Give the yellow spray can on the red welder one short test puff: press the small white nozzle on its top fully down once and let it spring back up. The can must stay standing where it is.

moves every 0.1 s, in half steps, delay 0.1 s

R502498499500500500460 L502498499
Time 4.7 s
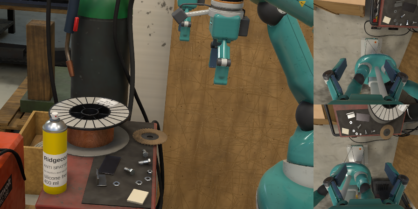C522 R526580574500600500501500600096e588557582 L539577484500600500501500600096e598551459

R488502493499500504460
R464510483499498511460
R440518472499496517500
R421526463498494523460
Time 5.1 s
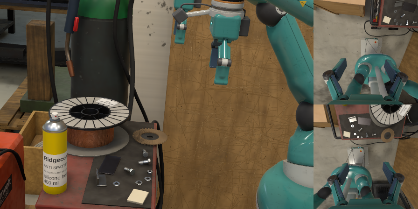C522 R519582571493600499500501600075e586558580 L539577484500600500501500600096e598551459

R413530458498494528460
R411530457498494528460
R411530457498496528460
R409532458498496530460
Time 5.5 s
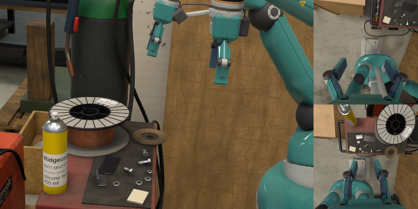C522 R503588563477597497496502600038e581560577 L539577484500600500501500600096e598551459

R411534457498494530468
R413534457498494530500
R413536458498494528500
R413538458498494528500
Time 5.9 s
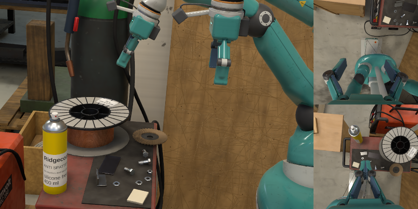C522 R481597553456590494491502600000e574565572 L539577484500600500501500600096e598551459

R413540458496494530500
R414542460496494530500
R416542462498494528500
R416544460498494528500
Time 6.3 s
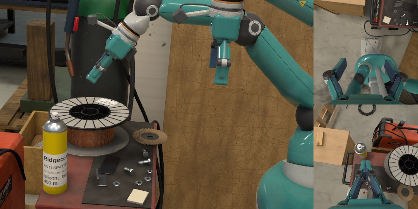C522 R463607544440579490486501599000e566572568 L539577484500600500501500600096e598551459

R421546463498496528500
R430542466497496526500
R445532474498496521500
R461524482498496515500
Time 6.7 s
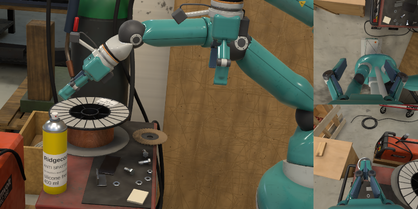C522 R448616536427568487483500598000e559582564 L539577484500600500501500600096e598551459

R478512490499498511500
hold
R500498500
hold
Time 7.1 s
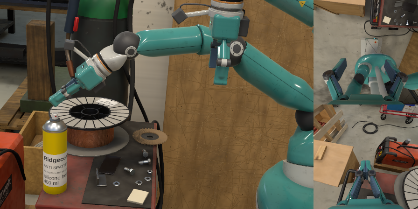C522 R445618535425564486482500598000e558584563 L539577484500600500501500600096e598551459

hold
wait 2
R502494501
hold
hold
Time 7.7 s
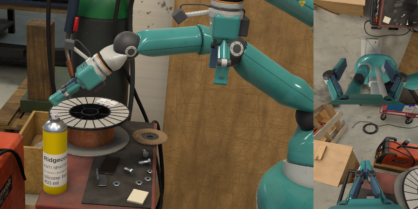C522 R445618535425564486482500598000e558583564 L539577484500600500501500600096e598551459

R502498499
R503504497
R503512497
R504516499
R502518499
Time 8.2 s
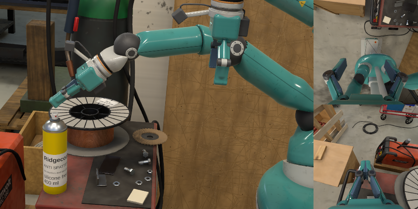C522 R445620535425564486482500598000e558583564 L539577484500600500501500600096e598551459

R502518499
R502520499
R502520499
R502526501
